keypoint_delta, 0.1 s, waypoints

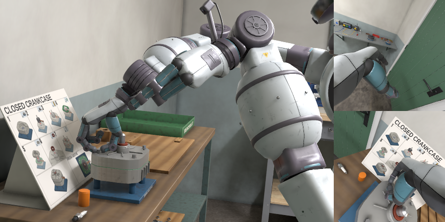R -175 397 1501, 1 100 0, -100 1 -4, 1, tips 24 42 134, 27 71 136, 9 55 92. L -34 149 997, -78 61 14, 14 -4 99, 68, tips 21 2 153, 21 -118 155, 9 -54 93. Base. Camera 1380, 1 17 99, 100 -7 0

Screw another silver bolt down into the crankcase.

R502500500498499499498499499t500502500i501495500m500500500 L500500501500501495501501504t500499500i500501501m500500500 B500500500
